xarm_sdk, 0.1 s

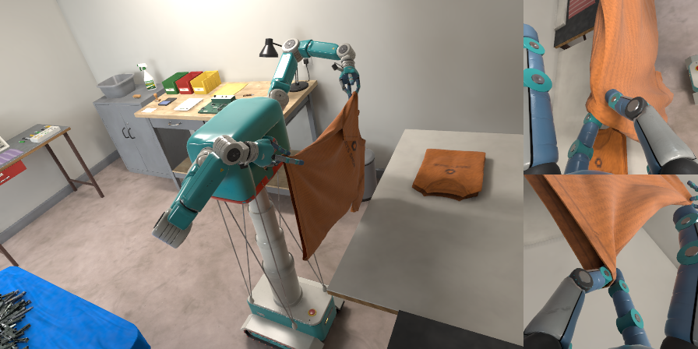R 369 -230 1392, 35 77 -54, 22 49 84, 0, tips 0 -2 123, 75 0 122, 0 4 127, -75 0 122. L 367 359 1318, 32 -75 -58, -89 -44 8, 0, tips 0 2 124, 83 0 119, 0 -11 126, -83 0 119. Base. Camera 952 -1074 2000, -54 65 -54, 84 50 -23
right.set_servo_cartesian([369.2, -229.6, 1391.5, 122.6, 0.0, 155.4])
right.set_gripper_position(0)
right.move_thumb(0.0, -2.0, 123.1)
right.move_index(75.1, 0.0, 121.8)
right.move_middle(0.0, 4.2, 127.1)
right.move_ring(-75.2, 0.0, 121.8)
left.set_servo_cartesian([367.1, 359.2, 1317.8, 171.7, -54.4, -57.1])
left.set_gripper_position(0)
left.move_thumb(0.0, 1.9, 124.5)
left.move_index(82.7, 0.0, 119.0)
left.move_middle(0.0, -10.8, 125.6)
left.move_ring(-82.9, 0.0, 118.9)
base.move(0.0, 0.0, 0.0)

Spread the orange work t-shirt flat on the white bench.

right.set_servo_cartesian([369.0, -228.6, 1350.3, 123.4, 0.2, 154.6])
right.move_thumb(0.0, 27.8, 96.3)
right.move_index(75.8, 0.0, 122.0)
right.move_middle(0.0, -44.8, 79.1)
right.move_ring(-75.6, 0.0, 121.4)
left.set_servo_cartesian([366.8, 361.1, 1276.4, 172.4, -54.1, -57.1])
left.move_thumb(0.0, -30.5, 95.4)
left.move_index(84.9, 0.0, 117.3)
left.move_middle(0.0, 33.1, 81.5)
left.move_ring(-84.4, 0.0, 117.2)
base.move(-0.2, 0.0, 0.0)
